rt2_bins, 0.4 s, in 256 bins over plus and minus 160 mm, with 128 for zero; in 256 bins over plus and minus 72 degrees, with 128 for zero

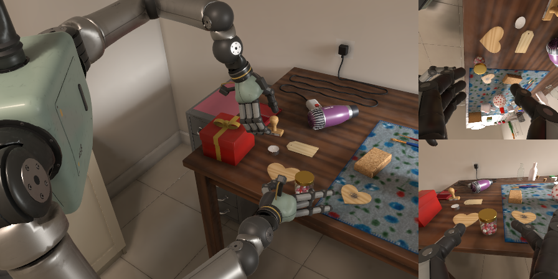R 588 98 111, 59 77 -23, 79 -61 0, 76, tips 0 -47 145, 23 101 130, 0 46 147, -23 101 130. L 555 247 242, 38 -10 -92, 62 77 18, 73, tips 0 46 145, 23 -45 147, 0 -45 147, -23 -45 147. Camera 356 -686 879, 3 81 -59, 99 -11 -11

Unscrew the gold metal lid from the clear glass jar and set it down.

0 138 146 96 128 128 127 101 128 128 128 128 128 128 128 128 128 128 128 128 153 95 91 150 141 69 104 128 128 128 128 128 128 128 128 128 128 128 128
